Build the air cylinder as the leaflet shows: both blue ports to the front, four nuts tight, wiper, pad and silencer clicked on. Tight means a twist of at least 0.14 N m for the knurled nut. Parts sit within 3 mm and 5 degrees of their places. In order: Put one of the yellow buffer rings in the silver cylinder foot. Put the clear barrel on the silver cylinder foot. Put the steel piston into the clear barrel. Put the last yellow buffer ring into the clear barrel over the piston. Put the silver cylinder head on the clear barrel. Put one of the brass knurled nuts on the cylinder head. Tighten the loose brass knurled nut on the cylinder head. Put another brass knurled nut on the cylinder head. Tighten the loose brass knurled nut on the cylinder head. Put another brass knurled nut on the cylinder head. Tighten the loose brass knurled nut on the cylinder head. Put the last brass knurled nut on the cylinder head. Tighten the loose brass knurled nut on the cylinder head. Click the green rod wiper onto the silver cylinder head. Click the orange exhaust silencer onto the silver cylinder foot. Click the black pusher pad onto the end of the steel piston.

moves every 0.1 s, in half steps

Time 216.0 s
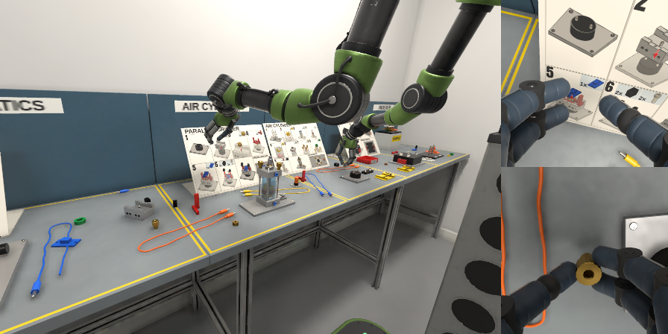C517 R632581553500600500557501418009t500487644i512514646m488512646e651495457 L464537466455575548572500569022t500520645i512480647m488481647e546499375

hold
hold
R492484486500490500500
R484470471499480498500
R470450452499468498500
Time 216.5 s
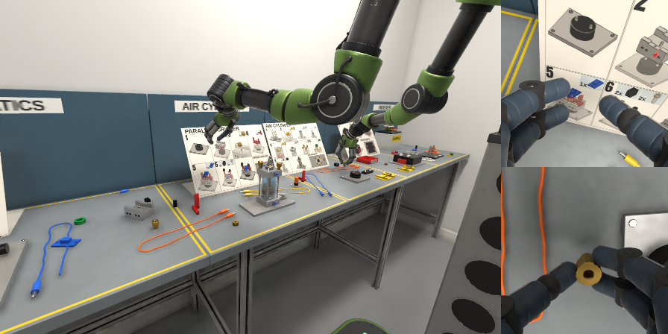C517 R630580552500600500560500420009t500487644i512514646m488512646e651495456 L464537466455575548572500569022t500520645i512480647m488481647e546499375

R462434436499458498500
R453420426499450498500
R449414419499444498500
R446410415498442501500
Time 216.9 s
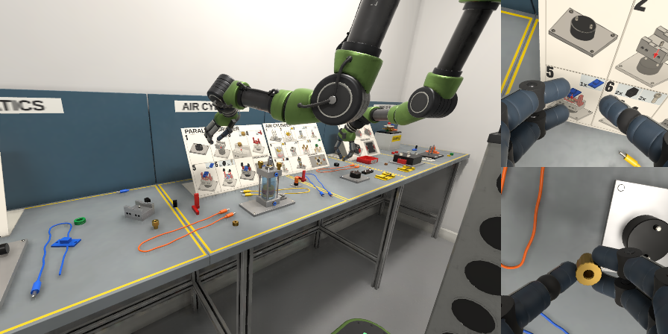C517 R623569541501600501578500437009t500487644i512514646m488512646e651499445 L464537465455575548572500569022t500520645i512480647m488481647e546499375

R447410415498442501500
R449414419498444501500
R452420424498448499500
R462434436498456499500
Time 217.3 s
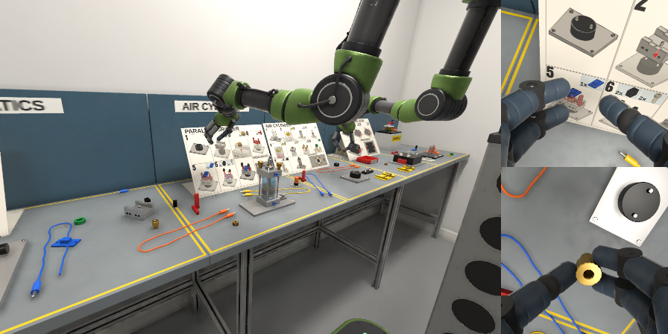C517 R615555529501600501593499464009t500487644i512514646m488512646e651500437 L464537466455575548572500569022t500520645i512480647m488481647e546499375

R470448452498466499500
R483468469498478501500
hold
hold
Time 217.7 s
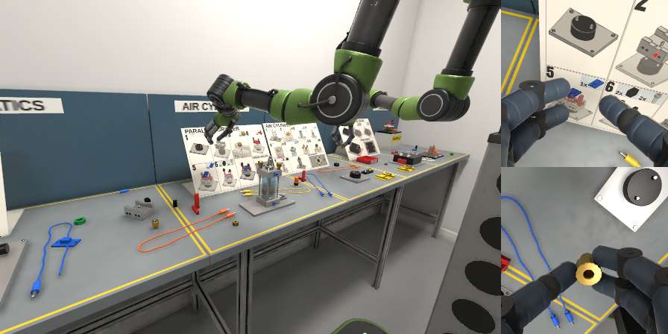C517 R611549523502600501598499479009t500487644i512514646m488512646e651500435 L464537465455575548572500569022t500520645i512480647m488481647e546499375

hold
hold
hold
B500505500
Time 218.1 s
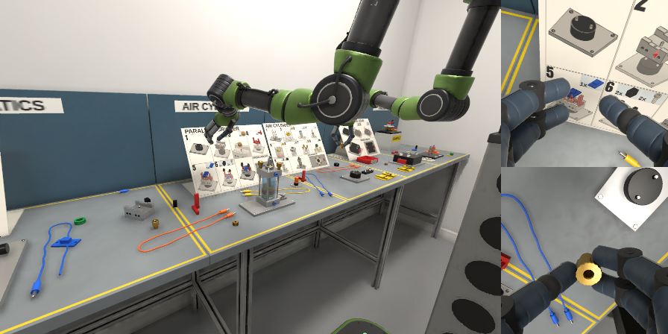C517 R611549523501600501598499479009t500487644i512514646m488512646e651500436 L464537466455575548572500569022t500520645i512480647m488481647e546499375

B500513500
B500523500
B500532500
B500540500
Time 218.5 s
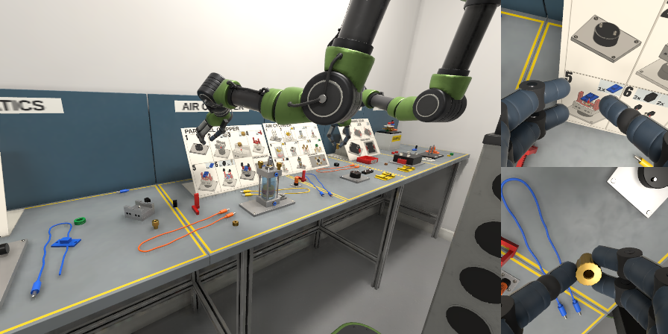C517 R602549517501600500598499479009t500487644i512514646m488512646e644500431 L456536460454575547572500569022t500520645i512480647m488481647e539499370

B500547500
B500554500
B500559500
B500562500
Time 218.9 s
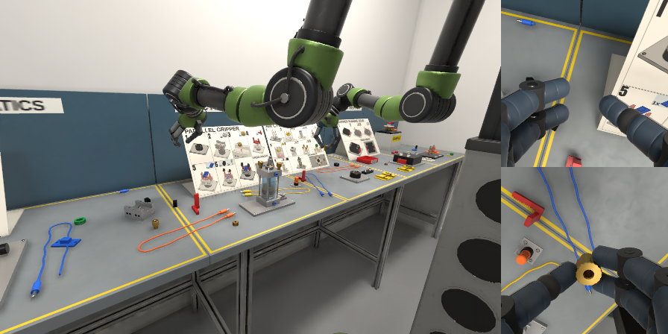C517 R582549504501600500598499479009t500487644i512514646m488512646e625500418 L435536447454575548572500569022t500520645i512480647m488481647e520499358

B499563500
Rt500509497i500489496m500491497 B499564500
B500564500
B500562500
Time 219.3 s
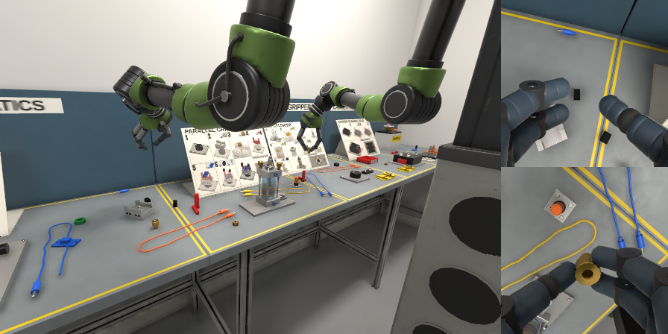C517 R559548488501600501598499479009t500486645i512514646m488511646e602500403 L412536431455575548572500569022t500520645i512480647m488481647e497499343

B500558500
B500553500
R504500501 B500547500
B500539500
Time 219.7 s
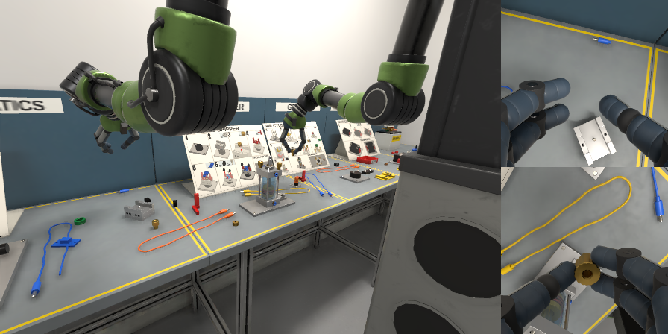C517 R540548476502600501598499479009t500486645i512514646m488511646e583500390 L394537419455575548572500569022t500520645i512480647m488481647e478499330

B500531500
B500522500
R506500500500500500500 B500513499
R504500501
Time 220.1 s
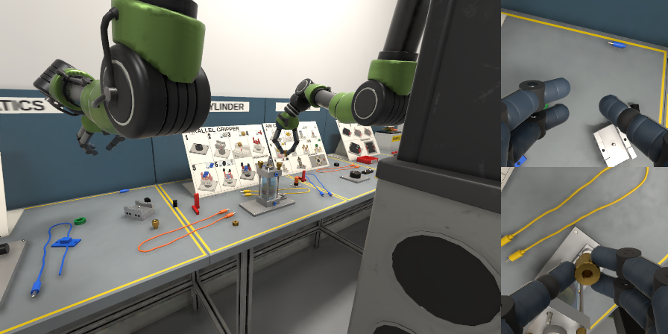C517 R534548471502600501598499479009t500486645i512514646m488511646e575500384 L387537414455575548573500569022t500520645i512480647m488481647e470499324

hold
R504500501
hold
hold
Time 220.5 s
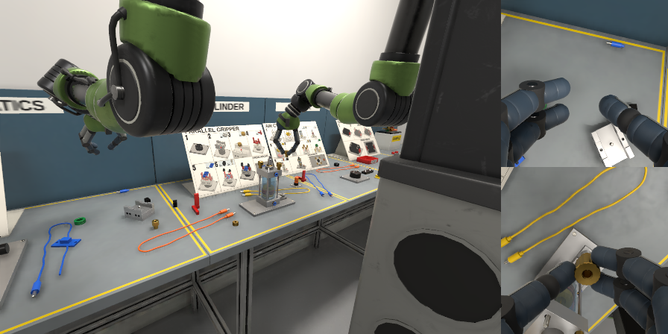C517 R535549472501600500598499479009t500486645i512514646m488511646e575500384 L388536415455575548573500569022t500520645i512480647m488481647e469499324

hold
R487492485500484500500 L514514492498490492500t500506501i500495500m500494500
R476490471500466500500 L536532488493478483500
R456486452499444498500 L562556483490464470500t500505500
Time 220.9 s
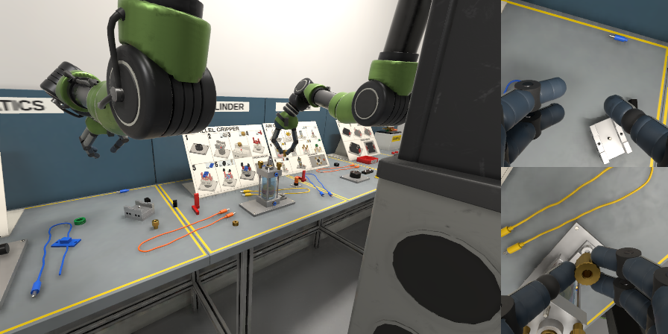C517 R532548469502600501599498489009t500486645i512514646m488511646e574500384 L390540414456579543568498574031t500525646i512477647m488476647e471499324

R443486437499426498500 L579572476485452461500
R432492427499416498500 L592586473483444453500i500499500
R430498426499414498500 L597592469482438449500
R441504435499426498500 L599596468482436449500
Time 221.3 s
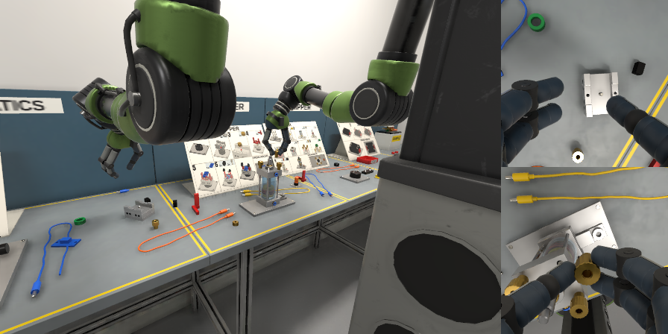C517 R522547459503600502594497533009t500486645i512514646m488511646e573500384 L405554409467592523541492591034t500526645i512475647m488475647e477500320

R455506450499442498500 L599598468481436447500
R473506470498464501500 L595594470482438449500
L591588471482442451500
R496500493498492501500 L578574474485450461500
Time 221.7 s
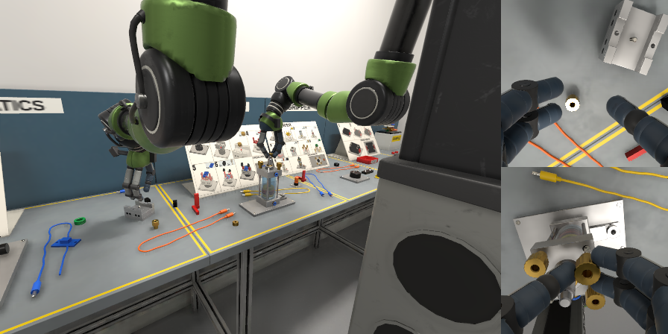C517 R517548454503600502586497551009t500486645i512514646m488511646e571500385 L420569404490599505507495600034t500526645i512475647m488475647e480501318

L561558479488462470500
L537536485493476481500
hold
hold
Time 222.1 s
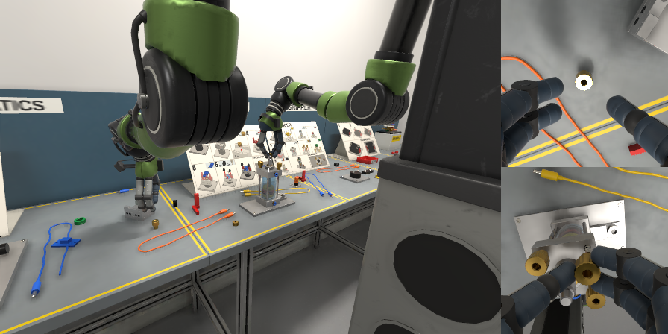C517 R517548454503600502585497552009t500486645i512514646m488511646e571500385 L426575401500600500493500600034t500526645i512475647m488475647e481501318

L504500499
hold
L502498499
R502500499
R504504501499500502500
R505508503497500505500
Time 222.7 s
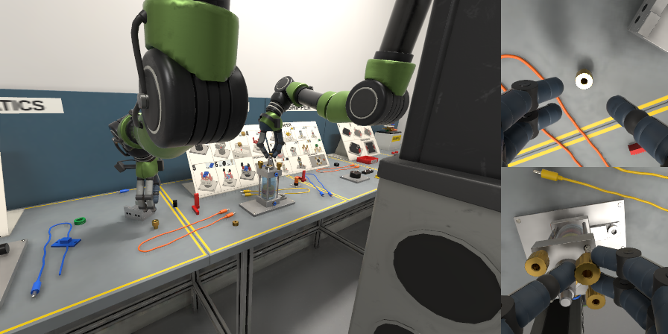C517 R517548454502600502585497552009t500486645i512514646m488511646e571500386 L426575402500600500493500600034t500526645i512475647m488475647e481501318

R505516503
R504522501
R504526499
R501524498501504502500
